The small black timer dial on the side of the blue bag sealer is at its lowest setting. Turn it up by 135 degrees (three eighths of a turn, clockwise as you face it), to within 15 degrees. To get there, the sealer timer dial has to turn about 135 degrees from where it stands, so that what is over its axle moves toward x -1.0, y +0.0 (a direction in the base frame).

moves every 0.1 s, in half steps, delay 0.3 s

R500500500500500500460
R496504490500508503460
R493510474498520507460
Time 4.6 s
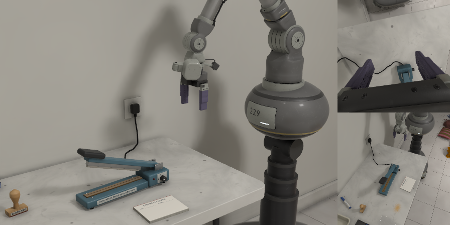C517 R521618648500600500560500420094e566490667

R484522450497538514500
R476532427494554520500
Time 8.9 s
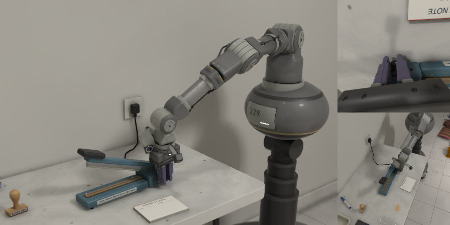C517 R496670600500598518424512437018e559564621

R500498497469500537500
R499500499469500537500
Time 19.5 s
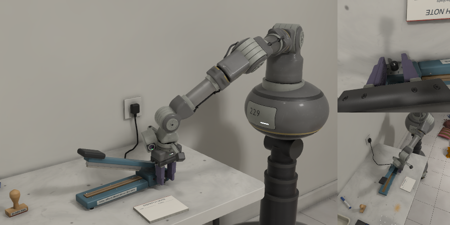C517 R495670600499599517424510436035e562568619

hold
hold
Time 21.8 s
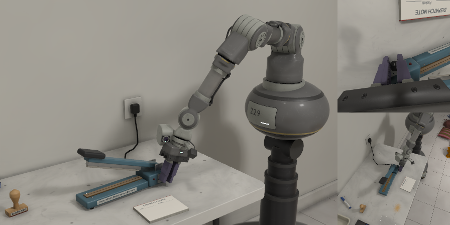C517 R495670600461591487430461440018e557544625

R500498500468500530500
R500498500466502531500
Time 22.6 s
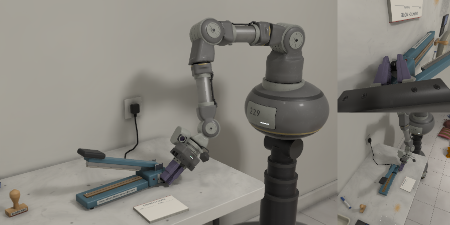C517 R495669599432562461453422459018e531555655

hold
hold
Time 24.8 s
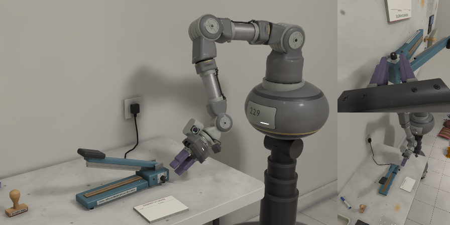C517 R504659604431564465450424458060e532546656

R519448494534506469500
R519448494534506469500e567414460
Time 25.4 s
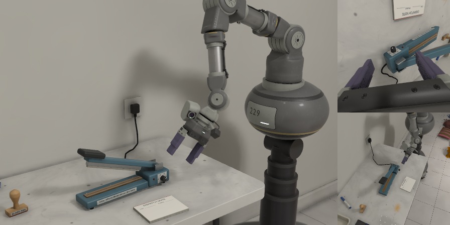C517 R508648603447584487434450444094e545523648

hold
hold
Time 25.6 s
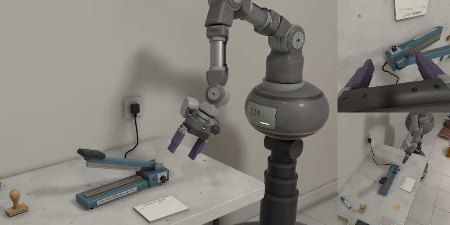C517 R509646602450586489432453444094e548521647

hold
hold
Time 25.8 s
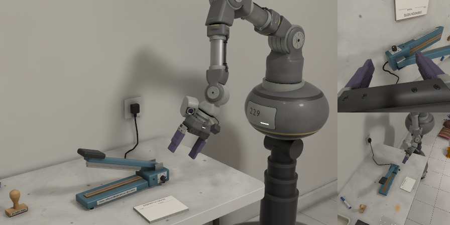C517 R509646602450586490432453443094e548521646

hold
hold
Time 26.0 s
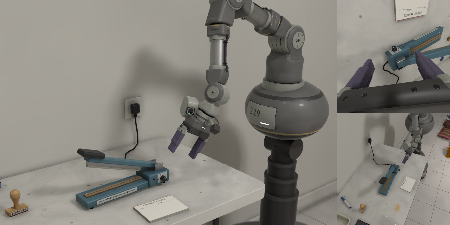C517 R509646602450586490432453443094e548521646

hold
hold
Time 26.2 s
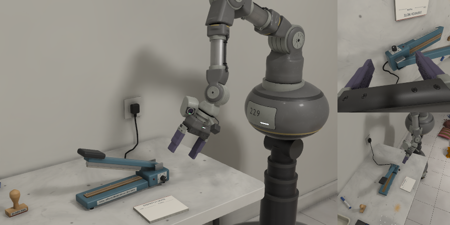C517 R509646602450586490432453444094e548521646

hold
hold
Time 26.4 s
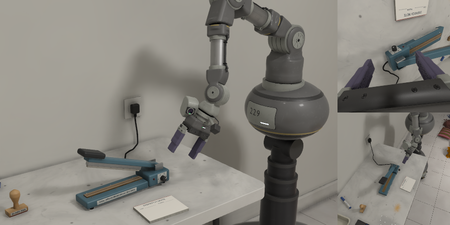C517 R509646602450586490432453444094e548521646

hold
hold
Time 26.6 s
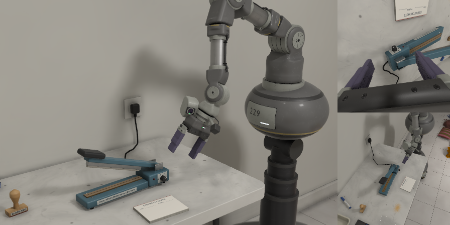C517 R509646602450586490432453444094e548521646

done
